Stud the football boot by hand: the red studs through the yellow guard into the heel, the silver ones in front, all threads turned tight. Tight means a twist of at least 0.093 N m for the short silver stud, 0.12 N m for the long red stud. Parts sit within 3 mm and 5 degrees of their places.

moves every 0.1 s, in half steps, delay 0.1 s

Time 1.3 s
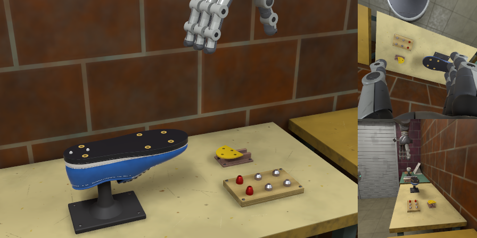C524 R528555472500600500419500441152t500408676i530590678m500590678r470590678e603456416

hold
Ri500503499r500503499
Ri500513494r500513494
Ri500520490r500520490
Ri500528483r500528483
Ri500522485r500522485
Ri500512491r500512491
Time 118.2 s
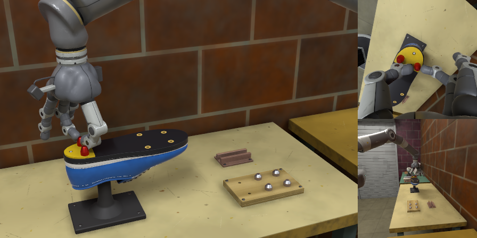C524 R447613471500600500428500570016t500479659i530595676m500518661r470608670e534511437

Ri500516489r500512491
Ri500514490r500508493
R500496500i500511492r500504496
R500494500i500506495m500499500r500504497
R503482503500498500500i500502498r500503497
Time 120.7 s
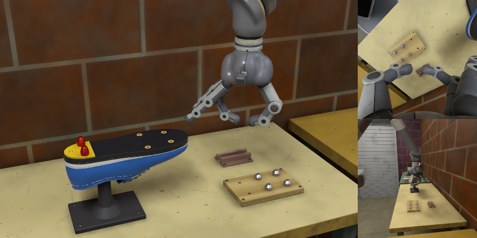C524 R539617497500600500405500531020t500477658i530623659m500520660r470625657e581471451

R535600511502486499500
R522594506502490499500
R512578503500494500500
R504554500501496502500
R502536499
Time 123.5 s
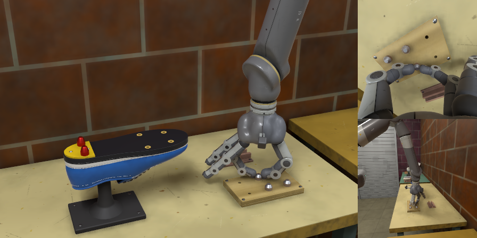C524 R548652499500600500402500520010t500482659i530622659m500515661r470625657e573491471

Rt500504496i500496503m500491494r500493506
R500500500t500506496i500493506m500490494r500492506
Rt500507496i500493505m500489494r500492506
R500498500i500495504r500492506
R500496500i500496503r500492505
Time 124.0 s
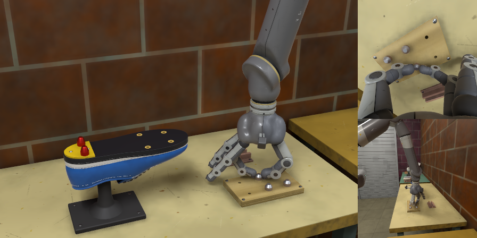C524 R548652499500600500402500520010t500481658i530613666m500514660r470616663e573491471

R500484500i500494504r500492505
R500466500500502500500i500497502r500492505
R500442500r500492504
R500418500500504500500i500499501r500493504
R497402499r500493504
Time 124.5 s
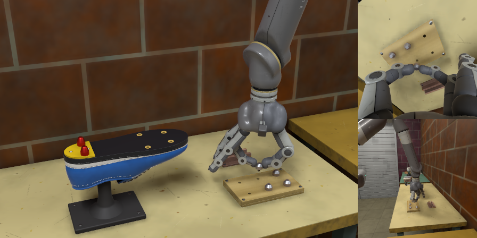C524 R548642499500600500402500521010t500481658i530607671m500514660r470603671e576486467

R490398498499504498500
R473404494499506498500i500501499r500495503
R449414490499506498500
R430426485499504498500
R418438484500504500500i500497502r500498501
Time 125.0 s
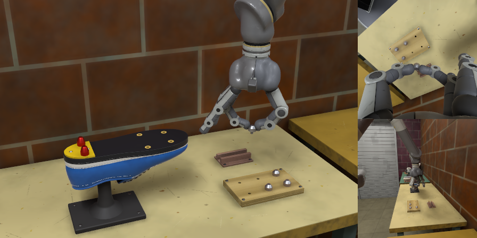C524 R540616498500600500403500525010t500481658i530607671m500514660r470596676e583471453

R411450482500504500500
R406458480498504501500
R403466479498504501500
R402470480500504500500i500501499m500490495
R400478481500504500500
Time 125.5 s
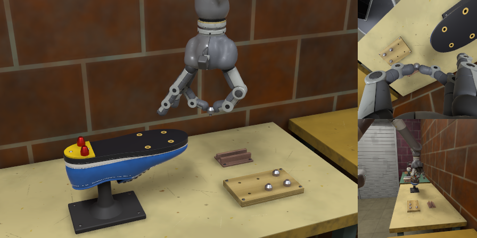C524 R514603493500600500404500529010t500481658i530604673m500514660r470595676e576471446

R400490481500504500500
R413506482500504500500i500498501
R437522486501506502500i500496502
R464530492
R486528498501502502500
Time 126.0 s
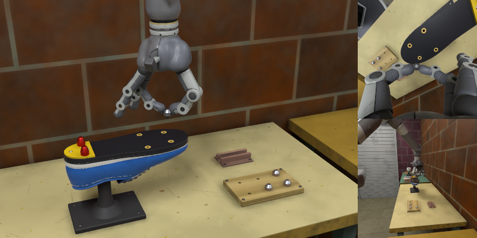C524 R492604488501600500406501534010t500481658i530602673m500514660r470595676e563480446

R496518500i500497502
R500508500
hold
Ri500500499
R500500500
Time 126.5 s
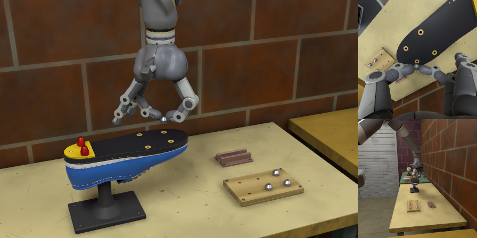C524 R490608488500600500406500534010t500481658i530599675m500514660r470595676e560482447

Ri500500499
Ri500496502
hold
R500504500
R500506500
R500508500
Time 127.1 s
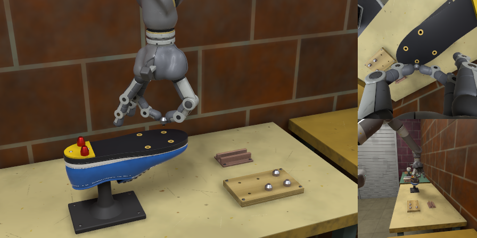C524 R490608488500600500406500534010t500481658i530596676m500514660r470595676e560482447

R501510502
R501510502
R500510500
R500510500
R500510500
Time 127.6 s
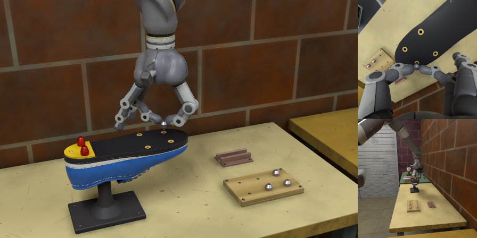C524 R490611488500600500406500534010t500481658i530595676m500514660r470595676e559483447

R500510500
R500508500
hold
R500502500
hold
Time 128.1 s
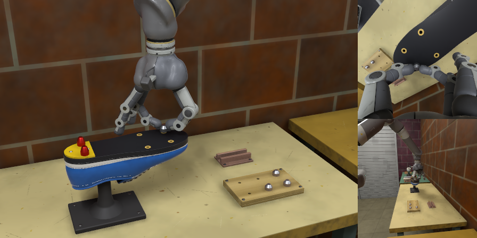C524 R490613488500600500406500534010t500481658i530595676m500514660r470595676e558485448

hold
hold
R502500499500508500500t500508496m500488494
R502500499500522500500
R502500499500556500500
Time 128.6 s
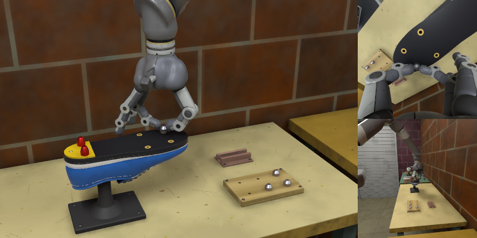C524 R490613488500600500407500536010t500481658i530595676m500514660r470595676e558485448

R500500500500588500500
R500500500500602500500
R502500499500606500500
R502500499500606500500
R502500499500604500500
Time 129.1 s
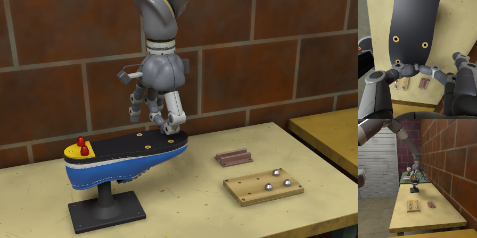C524 R490613488500600500451500587010t500481658i530595676m500514660r470595676e554485441

R502500499500604500500
R502500499500606500500
R500500500500604500500
R500500500500604500500
R499500498502604499500
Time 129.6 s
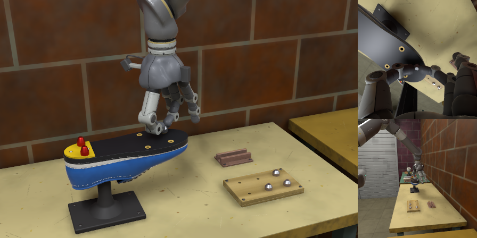C524 R491613488500600499557501582010t500481658i530595676m500514660r470595676e549487433

R499500498502604499500
R499502498500604500500
R499502498500606500500e473522459
R499502498500604500500
R499502498500596500500
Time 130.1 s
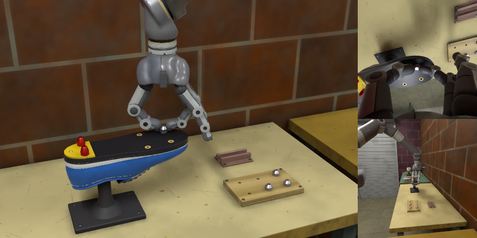C524 R491613488500600500600500505010t500482658i530595676m500515661r470595676e542491422

R500502500500560500500
hold
hold
hold
R498500501500492500500t500504498m500494497
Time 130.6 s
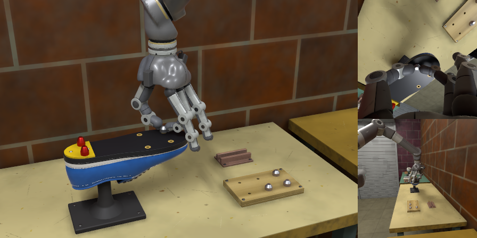C524 R491613488500600500586500450010t500482658i530595676m500515661r470595676e539494418

R498500501500478500500t500499500m500499500
R500502500500444500500t500498500m500501500
R500500500500410500500t500497500m500503500
R499500503500396500500t500498500
R499500503500394500500m500502500
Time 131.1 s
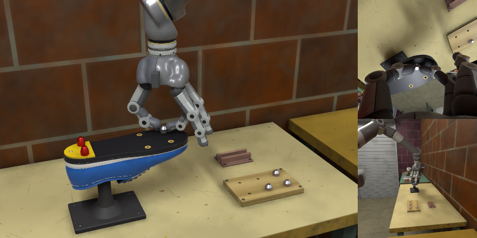C524 R491614488500600500599500488012t500480658i530595676m500516661r470595676e541491422

R501498502500394500500i500508496m500501500r500509496
R501498502500396500500t500501500i500517491r500516491
R501498502500396500500i500517490r500517490
R498498501500394500500i500515490r500516489
R500498500500394500500i500511492r500514490
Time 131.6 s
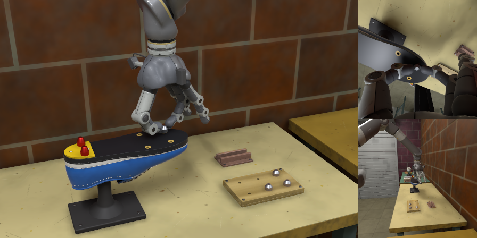C524 R491613488500600500562500578015t500480658i530609669m500518661r470608669e548487431

R500500500500396500500i500511491r500511492
R500500500500396500500i500508493r500507494
R500500500499396498500
R500500500499396498500i500505496r500501499
R500498500498396501500r500505496
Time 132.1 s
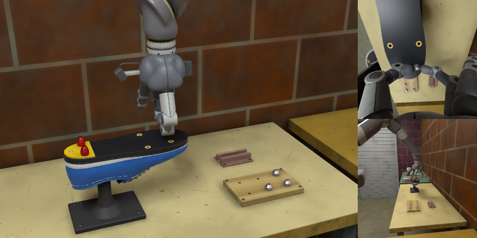C524 R491613488500600501466500594014t500480658i530620661m500518661r470621660e553485440

R500498500498396501500r500505496
R500500500500402500500i500501499
R499500498500440500500
hold
R502500499500498500500
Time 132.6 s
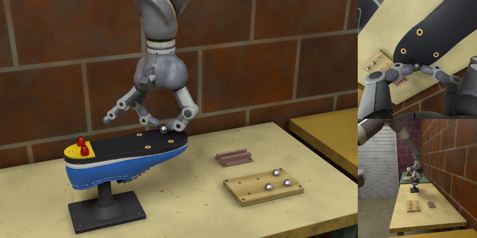C524 R490613488500600500406500535014t500480658i530625657m500518661r470624658e558484448

hold
hold
R501500502500510500500t500504500m500495500
R501500502500522500500t500505500m500494500
R500500500500556500500t500505500
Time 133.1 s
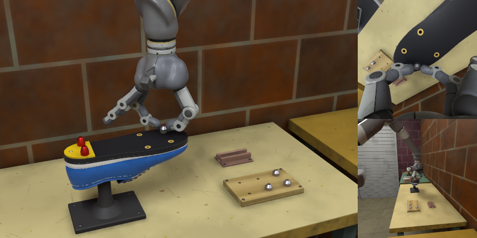C524 R491613488500600500408500539011t500482658i530625657m500516661r470623658e558484448

R500500500500590500500t500500499m500498498
R498500501500602500500t500503498i500498502m500494496r500499500
R498502501500604500500t500505496i500494505m500489493r500496503
R500500500500606500500t500507495i500493506m500488493r500492506
R500500500500606500500i500493506r500493505
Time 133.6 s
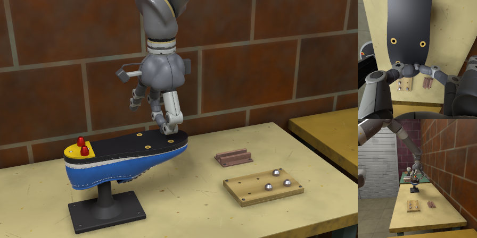C524 R491613488500600500470500595010t500482658i530621660m500515661r470617664e554485441

R500500500500604500500t500508495i500492506m500488493r500495503
R500500500500604500500i500492506r500499501
R500500500500604500500i500492506r500501499
R500500500502604499500i500492505
R500500500502604499500
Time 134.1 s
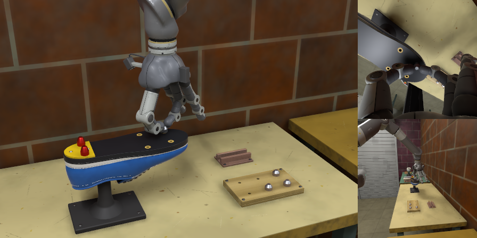C524 R491613488500600500565501576010t500482658i530610669m500515661r470607671e549486433

R500500500500604500500i500498501r500497502
R500500500500604500500i500496502r500494503
R498500501500606500500i500495503
R498500501500606500500
R500500500500596500500i500496502r500495502
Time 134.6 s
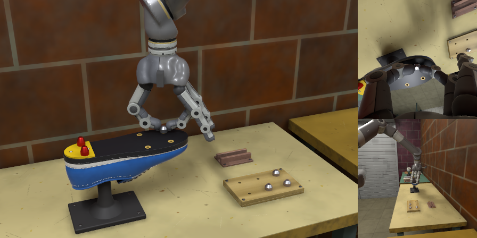C524 R491613488500600500599500484010t500482658i530602673m500515661r470602673e542490423

R500500500500560500500
Rr500495502
Ri500498500r500496502
hold
Rt500506496i500499500m500490495
R501500502500492500500t500502499i500501500m500497499r500501500
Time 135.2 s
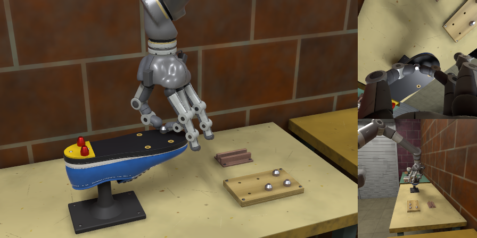C524 R491613488500600500587500450010t500482658i530597675m500515661r470596676e539493418

R501500502500478500500t500499500i500502500m500501500r500502499
R501500502500444500500t500498500m500502500
R501500502500412500500t500497500m500503500
R500500500500398500500t500498500i500507496r500508496
R500498500500396500500t500499500i500514491r500517490
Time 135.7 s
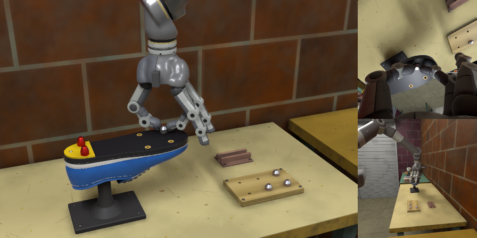C524 R491613488500600500598500479012t500481658i530600675m500516661r470597675e542491422

R500498500500394500500t500501500i500519487r500519489
R499498503500394500500r500516489
R500500500500394500500i500512491r500512491
R500500500500396500500i500507494m500500499r500508493
R500500500500396500500i500505496
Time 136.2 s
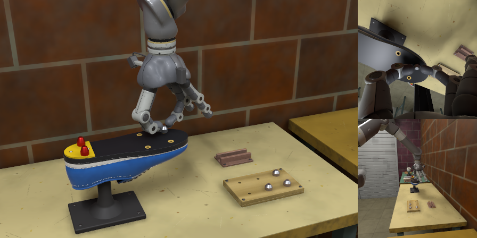C524 R491613488500600500562500579014t500480658i530620661m500518661r470619662e548486432

R498500501500396500500
R500500500500396500500i500504496r500504496
R500500500500396500500i500502498
R500500500499396498500r500503497
R500500500499396498500i500503497r500503497
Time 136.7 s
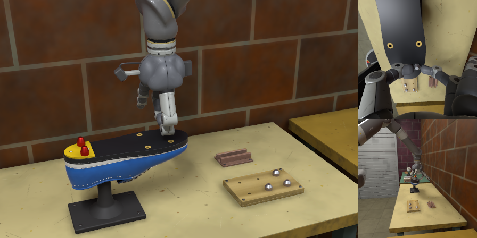C524 R490613488500600501476499597014t500480658i530624658m500518660r470621660e554484441

R500500500498396501500i500503497
R502500499498404501500r500503497
R502500499500440500500
R500500500500480500500
Rr500503497
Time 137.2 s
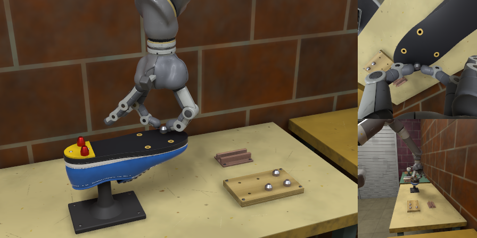C524 R491613488500600500407500537014t500480658i530622659m500518660r470619662e559484448

Rr500503497
R500500500500502500500t500504499i500502498m500496500r500506494
R499500498500508500500t500505499m500495500
R499500498500522500500t500505500
R500500500500556500500t500500499i500503497m500499500
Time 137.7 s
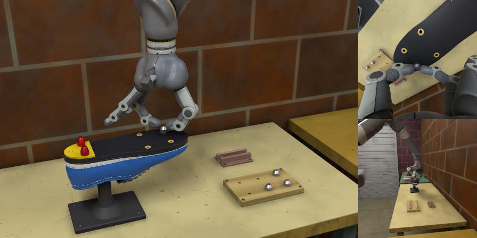C524 R491613488500600500407500536010t500482658i530621660m500515660r470618663e558484448

R500500500500588500500t500502498i500502498m500495497r500505496
R500502500500602500500t500505497i500499501m500491495r500501499
R500500500500604500500t500507496i500495504m500488493r500496503
R500500500500606500500i500493506r500492506
R500500500500606500500t500508496i500492506r500493505
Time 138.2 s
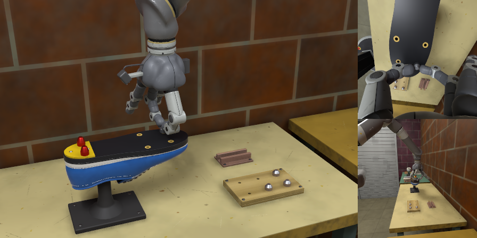C524 R491613488500600500460500592010t500482658i530619662m500515660r470617663e554485442

R500500500500604500500i500493505r500497502
R500500500500604500500i500495503r500499500
R500500500502604499500e475510459
R500500500502604499500
R502500499500604500500
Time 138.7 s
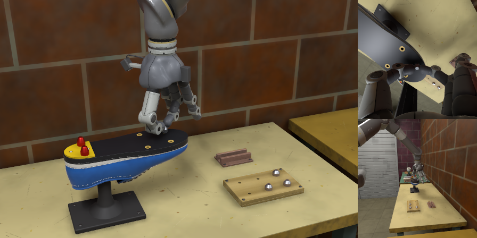C524 R491613488500600500557500582010t500482658i530604672m500515660r470604673e548486432

R502500499500606500500
R500502500499606498500
R500502500499604498500
R502500499500604500500
R502500499502598499500
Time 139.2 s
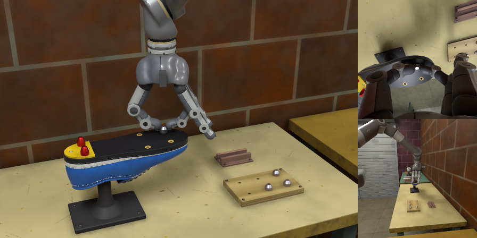C524 R491613488500600500600500505010t500482658i530603674m500515660r470602674e542491423

R500500500500560500500
R500500500500520500500
hold
hold
R500500500500492500500t500506497i500504497m500490495r500505497
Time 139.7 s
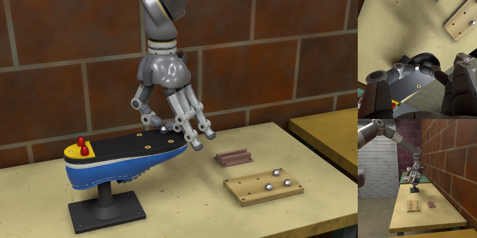C524 R491613488500600500586500450010t500482658i530603674m500515660r470602674e539494418

R500500500500478500500t500502499i500502499m500497498r500502499
R500500500500444500500t500499500i500501500m500501500r500500501
R500500500500410500500t500498500m500502500r500499501
R501500502500396500500t500497500m500502500
R501500502500394500500t500498500i500508495r500508495
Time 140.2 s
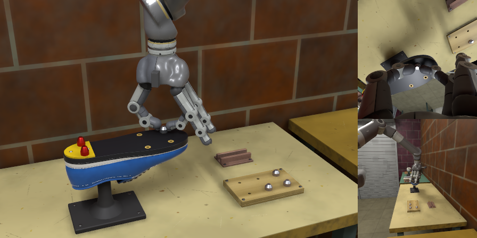C524 R491613488500600500599500489011t500482658i530602674m500516660r470602674e542491422

R500500500500396500500i500513491r500513491
R500498500500396500500i500511493r500510493
R501500502500396500500i500513489r500512490
R501500502500396500500i500510492r500509492
R500500500500396500500i500509492r500509492
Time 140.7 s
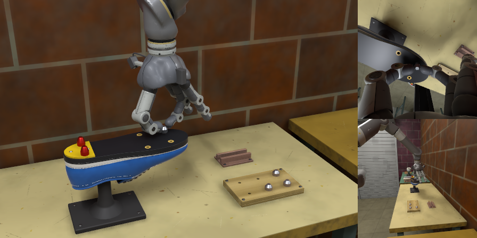C524 R491613488500600500562500578014t500480658i530615666m500517660r470615665e548487432

R500500500500396500500i500505495r500506495
R500498500500394500500i500503497r500504497
R500498500500396500500
R500500500499396498500
R500500500499396498500
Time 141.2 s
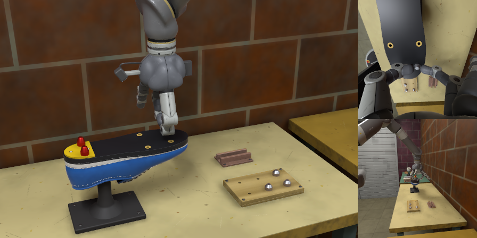C524 R491613488500600500466499594014t500480658i530624657m500517660r470625657e554484441

R500500500498396501500
R500500500500404500500
R500500500500440500500
hold
hold
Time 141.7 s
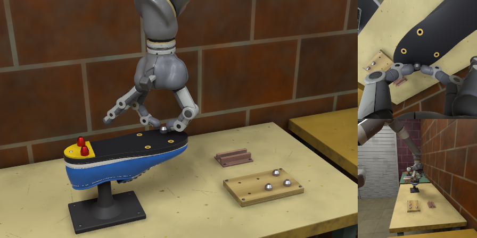C524 R490613488500600500406500535014t500480658i530625657m500517660r470625657e558484448

hold
R500500500500508500500t500505500m500495500
R500500500500522500500
R502500499500556500500t500505500m500494500
R500500500500588500500t500500499m500498499
